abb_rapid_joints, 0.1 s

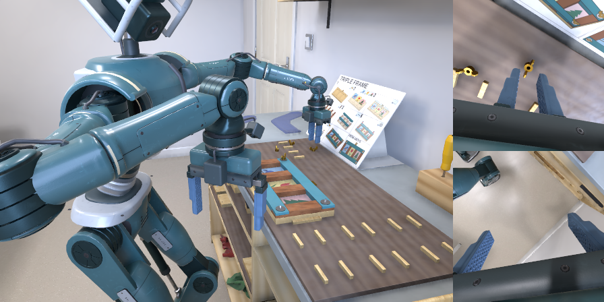R joints 91 86 -75 133 -78 101 -22, 299 -331 194, 0 0 -100, 94 -34 0, 110. L joints 95 51 -113 59 -77 76 40, 550 450 64, 0 0 -100, 57 -82 0, 26. Torso joints 377. Base. Camera 368 -844 515, -12 92 -36, 99 12 -2
T_ROB_R: MoveAbsJ [91.4,86.2,-75.3,133.2,-78.5,101.4,-21.6], vmax, fine, tool0;
T_ROB_R: g_MoveTo 110.0;
T_ROB_L: MoveAbsJ [95.2,51.2,-113.2,59.2,-77.3,75.6,40.3], vmax, fine, tool0;
T_ROB_L: g_MoveTo 26.2;
Set_torso [376.8];
Set_base [0.0,0.0,0.0];

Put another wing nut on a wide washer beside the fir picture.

T_ROB_L: MoveAbsJ [93.2,50.6,-113.1,58.0,-77.2,73.9,39.7], vmax, fine, tool0;
